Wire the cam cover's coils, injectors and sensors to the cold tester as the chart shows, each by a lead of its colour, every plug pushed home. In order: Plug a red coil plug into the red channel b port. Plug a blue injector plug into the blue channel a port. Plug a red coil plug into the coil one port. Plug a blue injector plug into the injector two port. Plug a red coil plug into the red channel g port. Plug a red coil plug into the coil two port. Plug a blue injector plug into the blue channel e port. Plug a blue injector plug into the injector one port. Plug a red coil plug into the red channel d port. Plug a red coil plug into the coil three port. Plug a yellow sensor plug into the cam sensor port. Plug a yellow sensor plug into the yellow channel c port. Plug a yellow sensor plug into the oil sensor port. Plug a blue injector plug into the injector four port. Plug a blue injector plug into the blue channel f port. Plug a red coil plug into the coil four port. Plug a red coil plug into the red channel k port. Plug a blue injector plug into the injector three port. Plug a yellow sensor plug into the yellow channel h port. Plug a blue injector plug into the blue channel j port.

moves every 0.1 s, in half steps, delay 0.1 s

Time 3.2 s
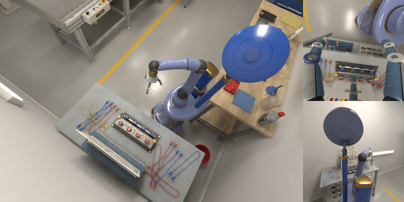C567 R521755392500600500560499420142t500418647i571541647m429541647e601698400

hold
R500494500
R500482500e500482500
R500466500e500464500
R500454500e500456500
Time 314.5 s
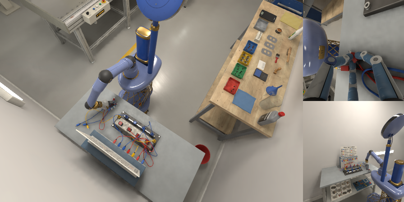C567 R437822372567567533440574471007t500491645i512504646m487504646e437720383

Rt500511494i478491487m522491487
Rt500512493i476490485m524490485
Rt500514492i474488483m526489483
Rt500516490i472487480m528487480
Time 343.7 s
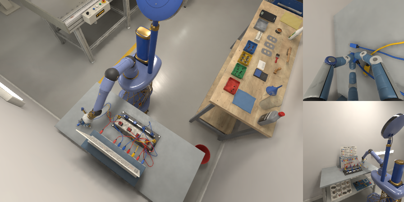C567 R375811321434572479571569515005t500493644i512504646m488504646e449711384

R534416504464542490500
R542422507462544490500
R550428513462544490500
R558434523464542490500
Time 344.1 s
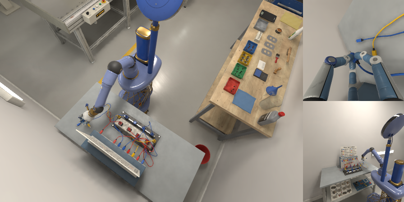C567 R383794322433571479574562475005t500493644i512504646m488504646e456701391

R564444531464542490500i471487479m529487479
R568454537464544490500
R570462541464544490500
R571466543464544490500
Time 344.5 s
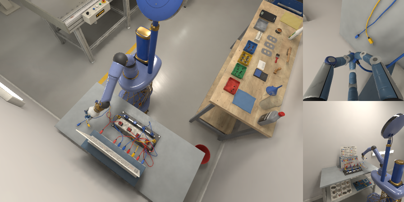C567 R396782329432571480564544437005t500493644i512504646m488504646e466691401

R571470547464544490500
R573476547464544488500
R575480547464544488500
R577484545464544490500
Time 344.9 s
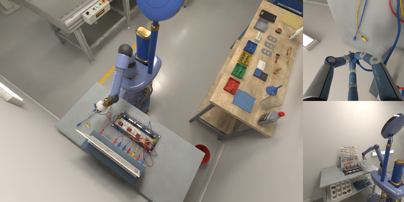C567 R412775339432571482542517411005t500493644i512504646m488504646e473684413

R580488539466544490500
R584492531466544488500
R588498521466546490500
R590502511466546490500
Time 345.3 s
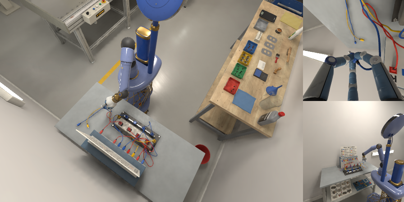C567 R429773347433572484511489401005t500493644i512504646m488504646e477680422

R590508499466546490500
R588512491466546490500
R588518481466546490500
R586520473466544492500
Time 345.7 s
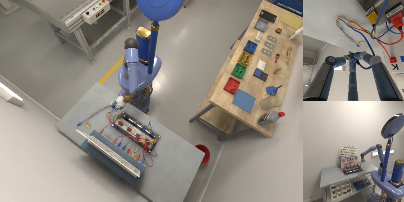C567 R449774348433574488476464410005t500493644i512504646m488504646e482682421

R580524465466544492500
R576526461466546492500
R575530459468546492500
R573532459468546492500t500515491e555544455
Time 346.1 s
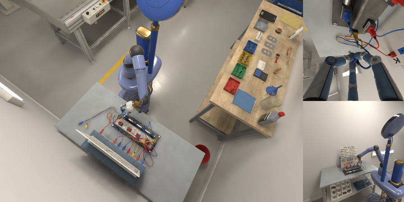C567 R467779341434575492446446435005t500493644i512504646m488504646e492688411

R571536459468546494500
R569538459468544496500
R558542463470542496500
R546542471474538496500
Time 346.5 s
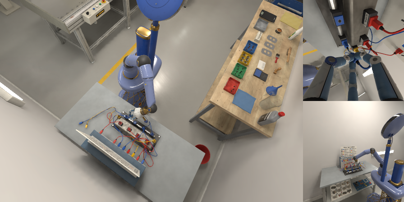C567 R483787332436577498427438472005t500493644i512504646m488504646e504699401

R532542476480528498500
R522542482486518498500
R512540490492510498500
R504536496
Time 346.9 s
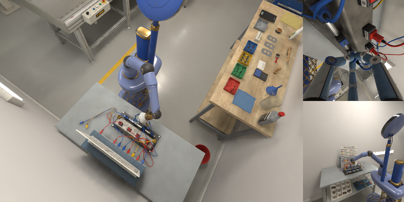C567 R491796326437578501422437499005t500493644i512504646m488504646e510709394

R500522498i470488478
hold
R498500500
hold
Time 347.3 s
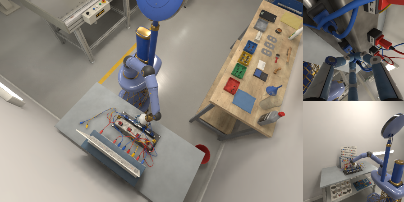C567 R491801326437578501422437502005t500493644i512504646m488504646e511712392

hold
R498502500502500498500
R496504498502500496500
R496506498
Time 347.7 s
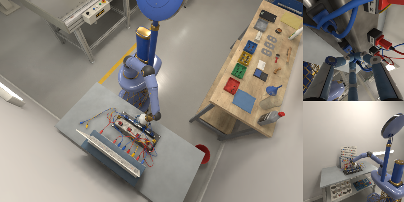C567 R491801326438578501422438501005t500493644i512504646m488504646e511712392

R498506500
hold
hold
hold
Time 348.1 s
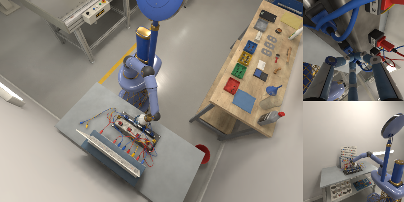C567 R491803325439579501421439501005t500493644i512504646m488504646e510712392

R500502500
R502506500
R502508500t500514492
R500508500
R498506500
